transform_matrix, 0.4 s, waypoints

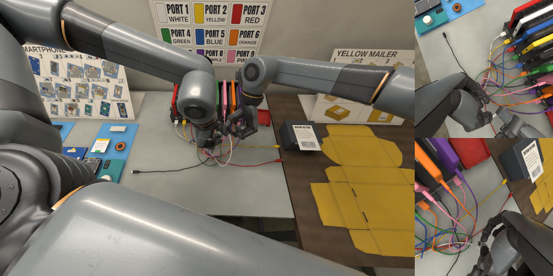R 423 42 128, -53 54 -66, 9 -73 -67, 0, tips 16 34 107, 25 56 109, 6 45 63, -14 43 56. L 391 66 157, 42 -61 -67, 29 -61 73, 15, tips 17 -31 123, 25 -63 124, 6 -63 125, -13 -40 67. Base. Head 18 58. Camera 116 22 576, 51 17 -84, 31 -95 0
right matrix: 0.846 0.088 -0.526 0.423 0.412 -0.733 0.541 0.042 -0.338 -0.674 -0.657 0.128; gripper: 0.000; thumb: 0.016 0.034 0.107; index: 0.025 0.056 0.109; middle: 0.006 0.045 0.063; ring: -0.014 0.043 0.056
left matrix: 0.862 0.289 0.415 0.391 0.500 -0.614 -0.610 0.066 0.079 0.734 -0.675 0.157; gripper: 0.015; thumb: 0.017 -0.031 0.123; index: 0.025 -0.063 0.124; middle: 0.006 -0.063 0.125; ring: -0.013 -0.040 0.067
base: 0.000 0.000 0.000
head: 0.318 1.005

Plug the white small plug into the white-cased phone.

right matrix: 0.848 0.087 -0.523 0.423 0.410 -0.733 0.543 0.044 -0.336 -0.675 -0.657 0.128; thumb: 0.019 0.042 0.103; index: 0.024 0.047 0.104; ring: -0.013 0.042 0.056
left matrix: 0.882 0.264 0.391 0.416 0.465 -0.627 -0.625 0.047 0.080 0.733 -0.675 0.133; gripper: 0.016; thumb: 0.016 -0.030 0.124; middle: 0.006 -0.064 0.124
head: 0.319 1.005
